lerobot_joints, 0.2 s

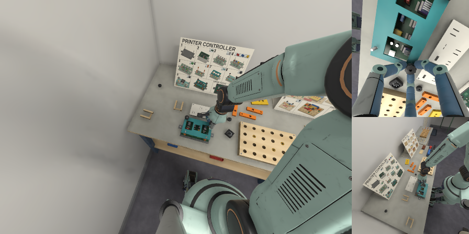R joints -17 17 129 -4 27 27, 343 110 71, 0 1 -100, 99 -12 0, 20, tips 0 -18 146, 16 9 146, -15 10 146. Torso joints 288. Base. Camera 32 228 669, 44 13 -89, 28 -96 0
{"j1.pos": -16.9, "j2.pos": 17.3, "j3.pos": 128.6, "j4.pos": -3.9, "j5.pos": 27.2, "j6.pos": 27.1, "grip.pos": 14, "thumb_x.pos": 0.0, "thumb_y.pos": -17.7, "thumb_z.pos": 146.1, "index_x.pos": 16.3, "index_y.pos": 9.1, "index_z.pos": 146.3, "middle_x.pos": -15.3, "middle_y.pos": 9.8, "middle_z.pos": 145.5, "t1.pos": 288.3, "forward.pos": 0.0, "left.pos": 0.0, "turn_left.pos": 0.0}

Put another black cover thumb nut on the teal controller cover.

{"j1.pos": -16.9, "j2.pos": 17.3, "j3.pos": 128.8, "j4.pos": -4.3, "j5.pos": 26.9, "j6.pos": 57.6, "grip.pos": 4, "thumb_x.pos": 0.0, "thumb_y.pos": -9.9, "thumb_z.pos": 142.8, "index_x.pos": 6.0, "index_y.pos": 4.8, "index_z.pos": 141.8, "middle_x.pos": -7.0, "middle_y.pos": 3.7, "middle_z.pos": 141.6, "t1.pos": 288.2, "forward.pos": 0.0, "left.pos": -0.2, "turn_left.pos": 0.0}
